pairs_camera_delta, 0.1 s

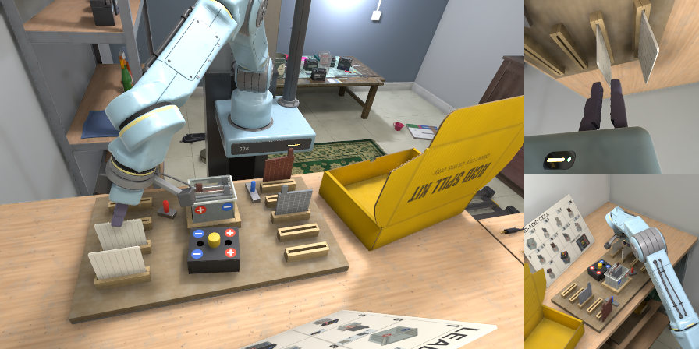R -240 71 498, -43 77 47, 25 60 -76, 13. Camera 513, 8 -77 -63

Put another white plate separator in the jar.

position x=-2 y=+3 z=+8 rotation rx=-0.2 ry=+0.0 rz=+0.0
